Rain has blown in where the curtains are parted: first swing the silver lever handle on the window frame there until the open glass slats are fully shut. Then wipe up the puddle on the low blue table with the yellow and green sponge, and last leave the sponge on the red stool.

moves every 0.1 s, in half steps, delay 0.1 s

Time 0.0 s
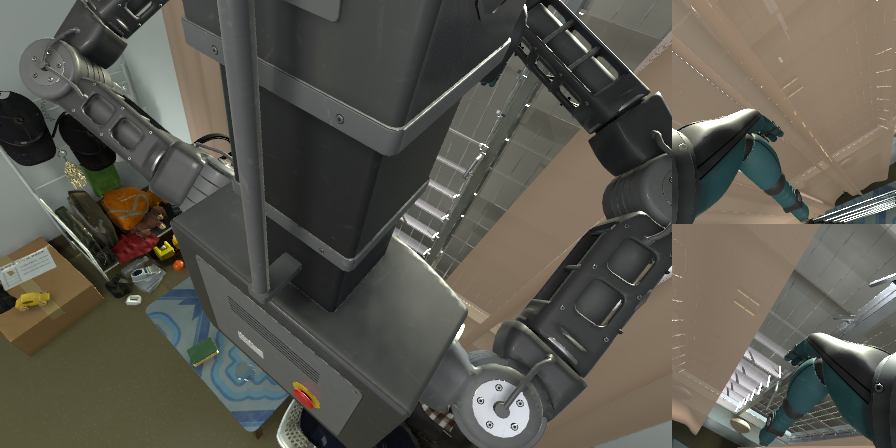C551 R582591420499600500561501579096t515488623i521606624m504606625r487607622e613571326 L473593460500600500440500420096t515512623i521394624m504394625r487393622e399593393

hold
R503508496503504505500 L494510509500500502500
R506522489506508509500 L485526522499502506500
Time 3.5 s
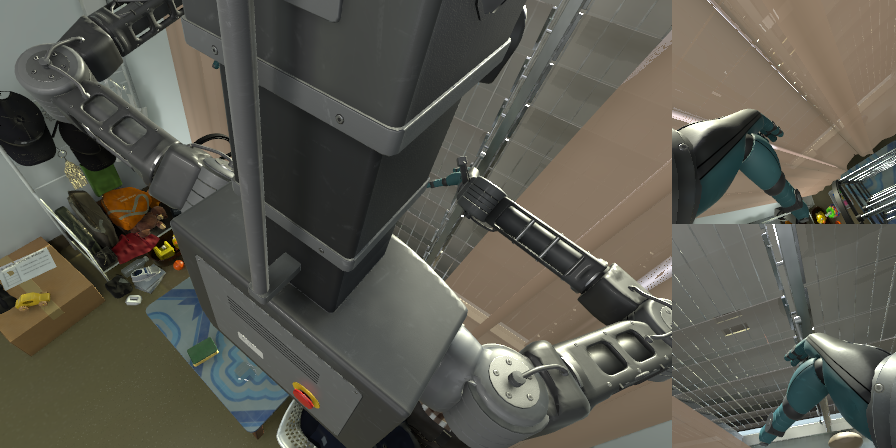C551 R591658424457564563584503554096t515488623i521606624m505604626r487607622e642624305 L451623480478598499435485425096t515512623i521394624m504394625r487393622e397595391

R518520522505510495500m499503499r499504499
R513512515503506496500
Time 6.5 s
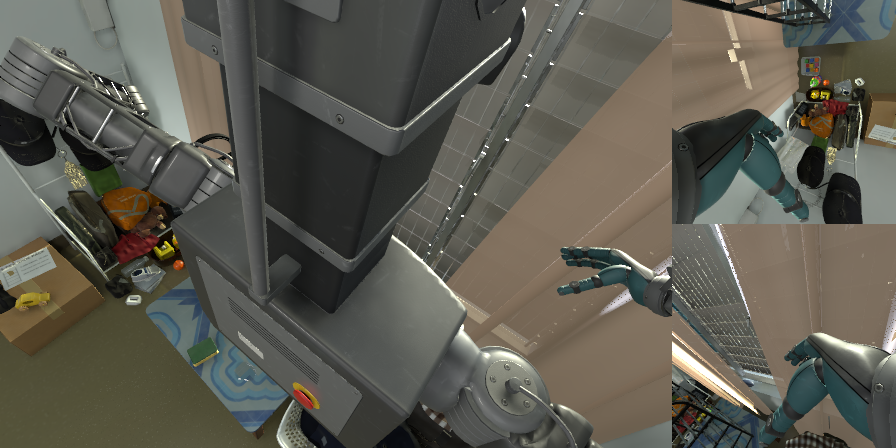C551 R634638342432568529550513586096t515488623i521606624m504606625r487607622e625615223 L359686476415537537449424460096t515512623i521394624m504394625r487393622e395589382

R555508452500494500500 L481550461487532516500e493514494
R537504469 L490550459485532513500
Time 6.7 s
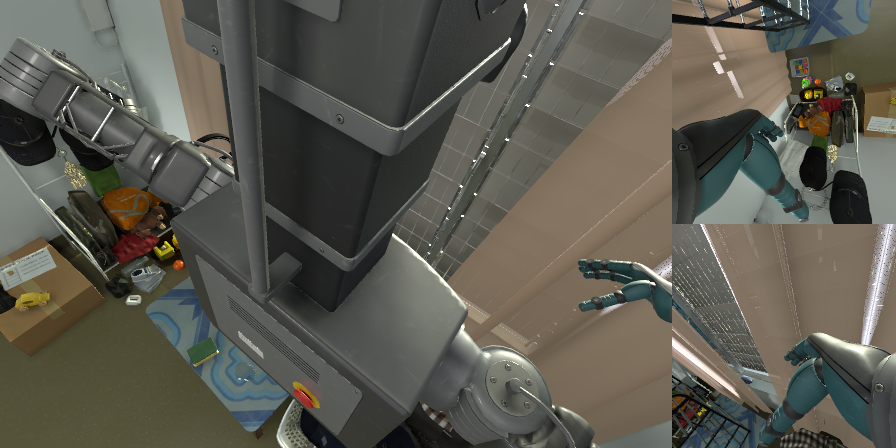C551 R641639335431567527548513587096t515488623i521606624m504606625r487607622e623616221 L357691472417534545450419469096t515512623i521394624m504394625r487393622e395589382

R520502484500498500500 L499554457484532509500
L507558455482532507500
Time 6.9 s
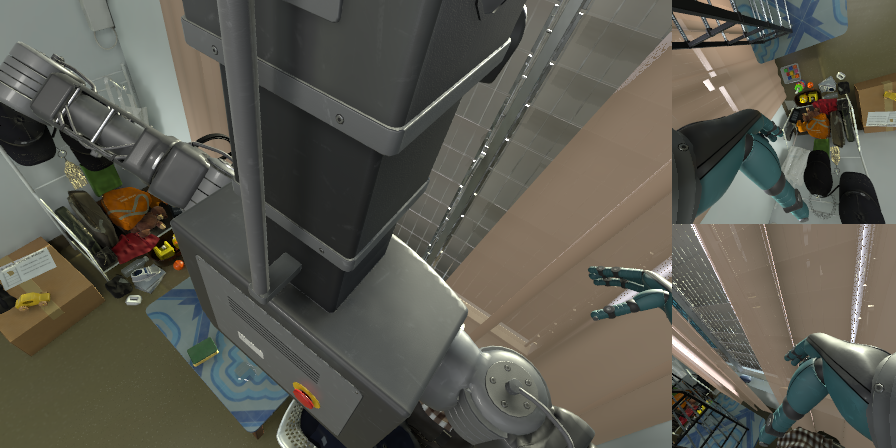C551 R644640333431568527547513587096t515488623i521606624m504606625r487607622e622616220 L356696468422533553451415480096t515512623i521394624m504394625r487393622e394590381

L516560450481532502500
L523562446482532498500
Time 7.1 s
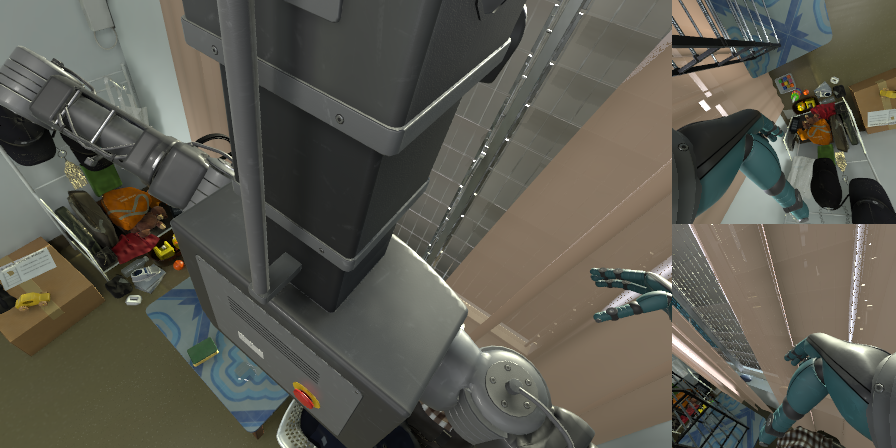C551 R645640332431567527546513588096t515488623i521606624m504606625r487607622e622616220 L358704462430536562450413494096t515512623i521394624m504394625r487393622e393592380

L530562441481530494500
L535562438479530492500
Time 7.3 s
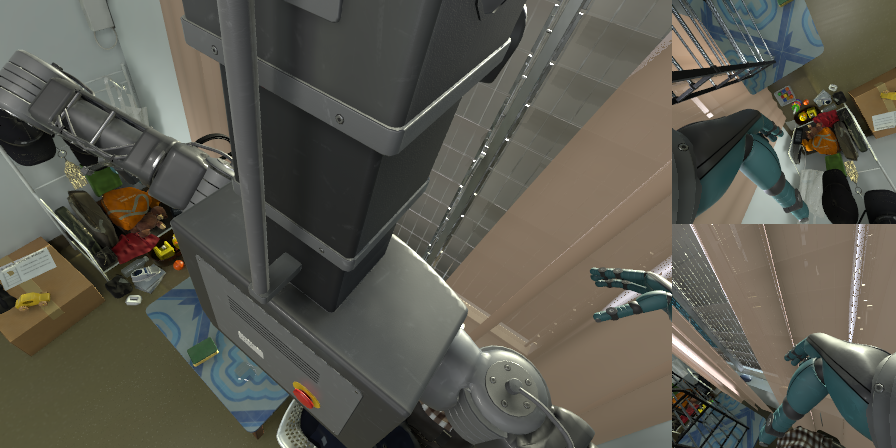C551 R645640332431567527546513588096t515488623i521606624m504606625r487607622e622616220 L360710457436540566450414503096t515512623i521394624m504394625r487393622e392593379

L540560433478530489500
L543560427478528485500
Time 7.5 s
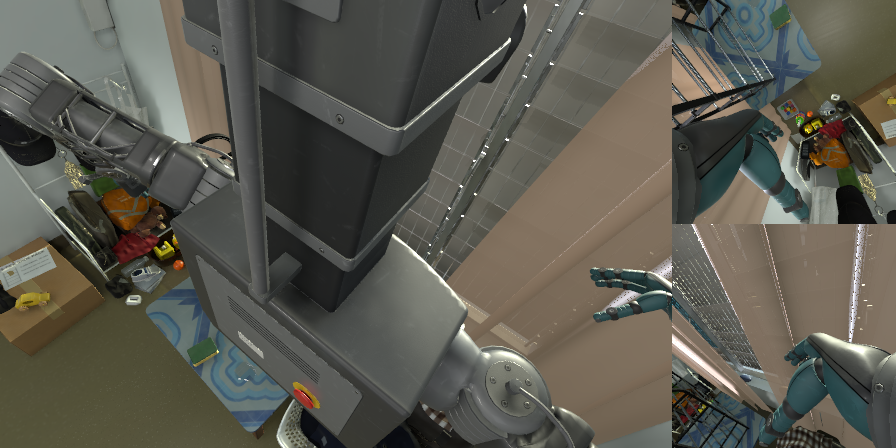C551 R645640332431567527547513588096t515488623i521606624m504606625r487607622e622616220 L365716451445547569448416516096t515512623i521394624m504394625r487393622e392594379

L546556424479524483500
L550552423477522483500
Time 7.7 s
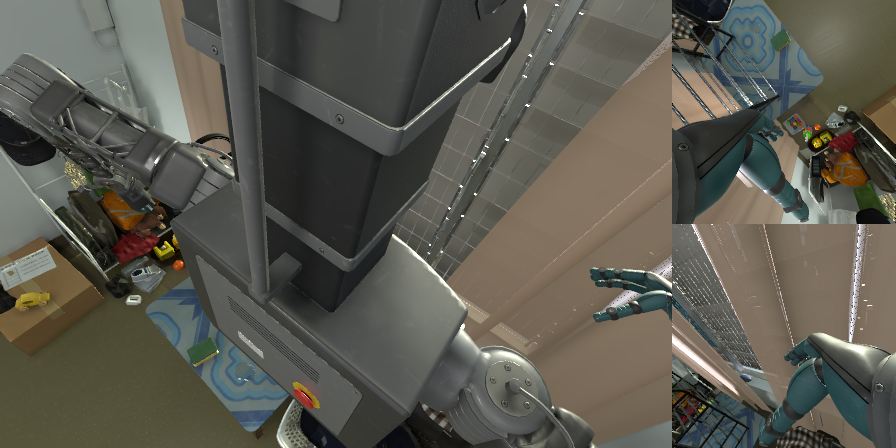C551 R645640332431567527547513588096t515488623i521606624m504606625r487607622e622616220 L371724440457557570445422530096t515512623i521394624m504394625r487393622e392595380

L551546421477522481500
L551542421476520479500
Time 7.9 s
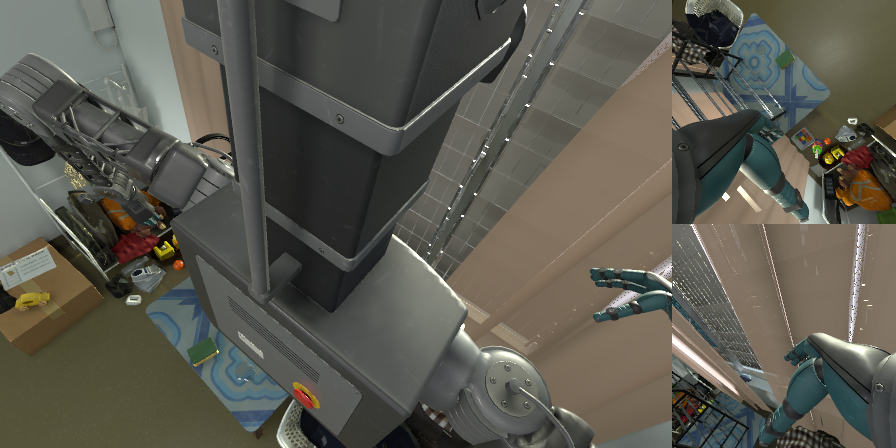C551 R645640332431567527547513588096t515488623i521606624m504606625r487607622e622616220 L377730431467566568443429541096t515512623i521394624m504394625r487393622e392595381

L553536419476516477500
L556532417476516477500
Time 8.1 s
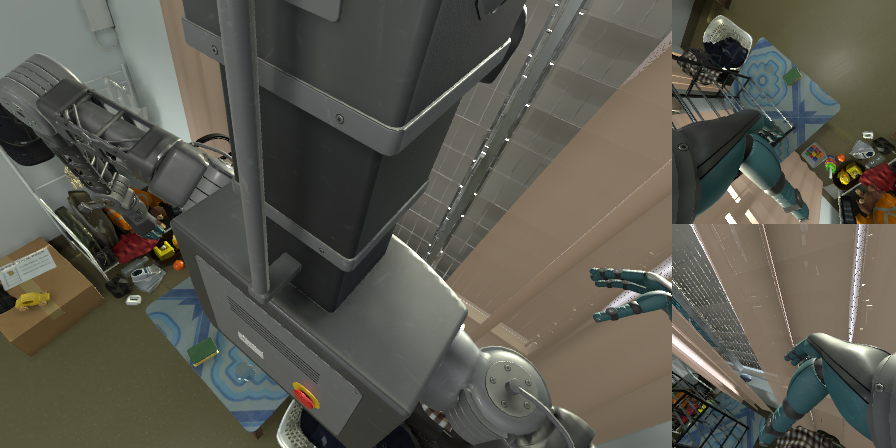C551 R645640332431567527547513588096t515488623i521606624m504606625r487607622e622616220 L382733424475572564441436549096t515512623i521394624m504394625r487393622e393595382

L554526415476516477500
L554520415474514476500
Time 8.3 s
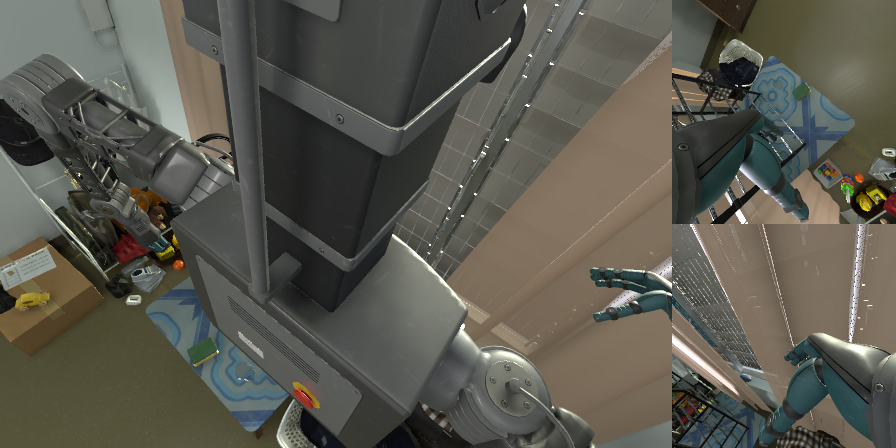C551 R645640332431567527547513588096t515488623i521606624m504606625r487607622e622616220 L388737415485579559439446558096t515512623i521394624m504394625r487393622e393596384

L554516413475512474500
L554512413475512474500
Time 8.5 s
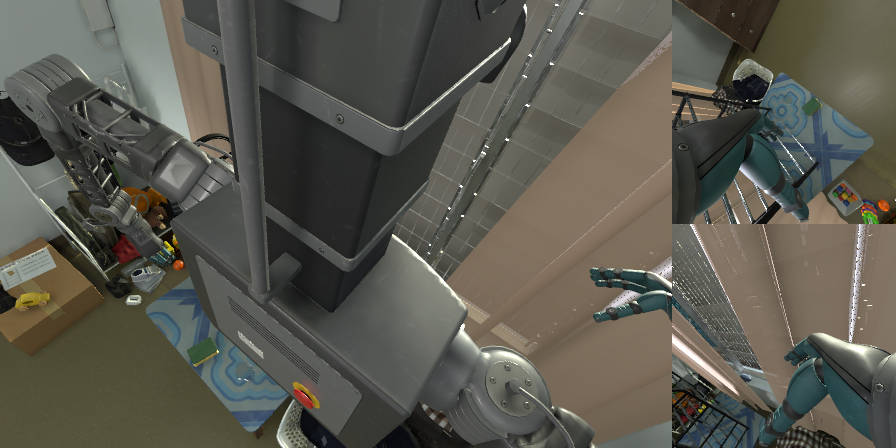C551 R645640332431567527547513588096t515488623i521606624m504606625r487607622e622616220 L394739405495586551438457565096t515512623i521394624m504394625r487393622e394597387

L555506411475510474500
L555500411475510474500
